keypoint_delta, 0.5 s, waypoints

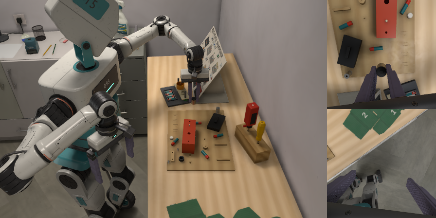R -179 792 664, 0 100 0, -65 0 -76, 128. L 126 954 1217, 1 100 0, -100 1 -4, 23. Base. Camera 1094, -2 64 77, 100 3 0

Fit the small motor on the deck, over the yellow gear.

R500500500500500500500500500 L465514663510501495488501508 B500500500
